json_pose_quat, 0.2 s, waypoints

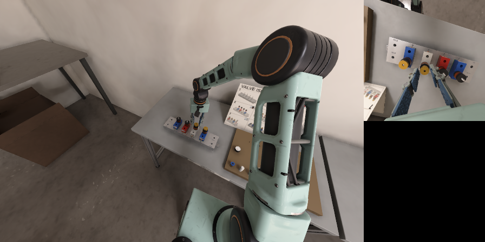R 469 274 99, 0 0 -100, -44 90 0, 34. Base. Head 24 50. Camera -10 166 694, 59 26 -77, 40 -92 0
{"arm": {"position": [0.469, 0.274, 0.099], "rotation": [0.002, -0.225, 0.974, -0.002], "gripper": 0.034}, "base": [0.000, 0.000, 0.000], "head": [0.413, 0.874]}

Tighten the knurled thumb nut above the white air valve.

{"arm": {"position": [0.468, 0.274, 0.099], "rotation": [0.002, -0.450, 0.893, -0.001]}}
